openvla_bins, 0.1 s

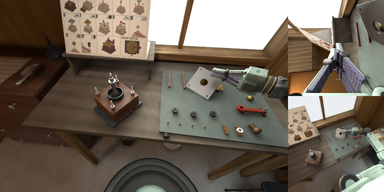R 297 -99 517, -76 -38 53, 11 73 68, 0. Base. Camera 487, 0 -67 -75

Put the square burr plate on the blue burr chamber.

128 128 128 128 128 128 0 128 124 128
